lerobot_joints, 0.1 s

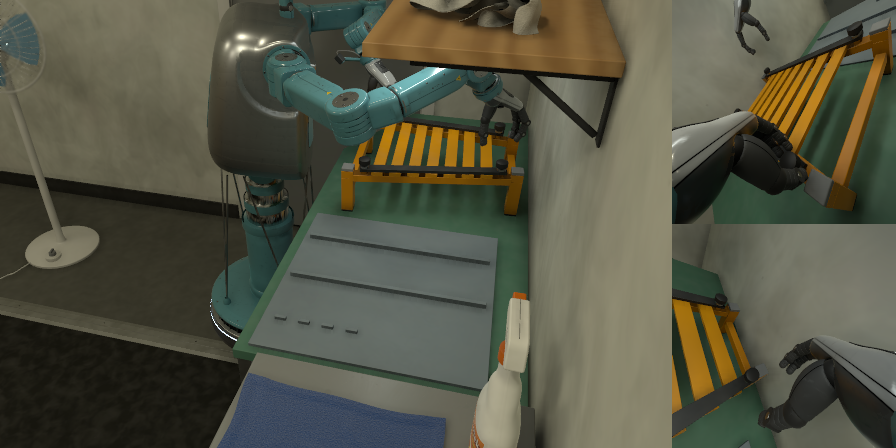R joints 102 71 -73 88 86 -71 4, 573 -432 236, 0 0 -100, 98 21 0, 67, tips 15 6 124, 24 88 125, 7 88 125. L joints 100 19 -87 132 58 -79 70, 362 -38 150, -1 0 -100, -70 72 1, 33, tips 23 -24 124, 24 -72 125, 5 -73 125. Torso joints 236. Base. Camera 70 -1638 852, 8 82 -57, 99 -10 -1
{"right_j1.pos": 101.6, "right_j2.pos": 71.1, "right_j3.pos": -72.6, "right_j4.pos": 87.8, "right_j5.pos": 86.5, "right_j6.pos": -71.1, "right_j7.pos": 4.4, "right_grip.pos": 70, "right_thumb_x.pos": 14.5, "right_thumb_y.pos": 6.0, "right_thumb_z.pos": 124.4, "right_index_x.pos": 23.6, "right_index_y.pos": 88.2, "right_index_z.pos": 125.2, "right_middle_x.pos": 6.6, "right_middle_y.pos": 88.3, "right_middle_z.pos": 125.1, "left_j1.pos": 100.0, "left_j2.pos": 19.4, "left_j3.pos": -86.6, "left_j4.pos": 132.1, "left_j5.pos": 57.6, "left_j6.pos": -78.8, "left_j7.pos": 69.6, "left_grip.pos": 35, "left_thumb_x.pos": 23.5, "left_thumb_y.pos": -24.2, "left_thumb_z.pos": 124.3, "left_index_x.pos": 24.4, "left_index_y.pos": -71.7, "left_index_z.pos": 125.2, "left_middle_x.pos": 5.3, "left_middle_y.pos": -73.4, "left_middle_z.pos": 124.9, "t1.pos": 236.0, "forward.pos": 0.0, "left.pos": 0.0, "turn_left.pos": 0.0}

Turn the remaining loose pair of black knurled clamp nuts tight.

{"right_j1.pos": 103.0, "right_j2.pos": 75.8, "right_j3.pos": -70.8, "right_j4.pos": 88.4, "right_j5.pos": 89.4, "right_j6.pos": -74.2, "right_j7.pos": 0.5, "right_grip.pos": 73, "right_thumb_x.pos": 14.6, "right_thumb_y.pos": 4.6, "right_thumb_z.pos": 124.4, "right_index_x.pos": 23.6, "right_index_y.pos": 89.2, "right_index_z.pos": 125.1, "right_middle_x.pos": 6.6, "right_middle_y.pos": 89.4, "right_middle_z.pos": 125.1, "left_j1.pos": 102.3, "left_j2.pos": 9.0, "left_j3.pos": -88.0, "left_j4.pos": 130.6, "left_j5.pos": 56.5, "left_j6.pos": -98.8, "left_j7.pos": 101.0, "left_grip.pos": 41, "left_thumb_x.pos": 17.2, "left_thumb_y.pos": -19.8, "left_thumb_z.pos": 124.7, "left_index_x.pos": 23.4, "left_index_y.pos": -73.7, "left_index_z.pos": 125.2, "left_middle_x.pos": 6.3, "left_middle_y.pos": -73.4, "left_middle_z.pos": 124.9, "t1.pos": 235.1, "forward.pos": 0.0, "left.pos": 0.0, "turn_left.pos": 0.0}
